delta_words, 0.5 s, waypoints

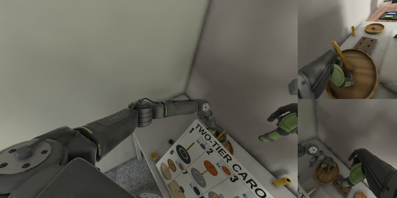R 348 301 186, -14 97 18, 69 -3 72, 44, tips 15 3 124, 15 81 114, 7 44 74, -10 40 66, -22 39 60. L 330 585 267, -7 93 -37, -99 -1 15, 18, tips 17 -24 107, 18 -68 109, 7 -45 62, -10 -43 56, -22 -42 51. Base. Camera 641, 0 70 71, 100 0 0

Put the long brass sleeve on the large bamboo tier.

R right 52 down 61 near 18 tipaway 2 cw 22 close 21t500513486i502490493m500500500r500500500l500500500 L left 50 up 44 away 50 tipnear 1 ccw 3 tipright 2 open 8t499505499i498493499m500501512r500503508l500501507 B500500500
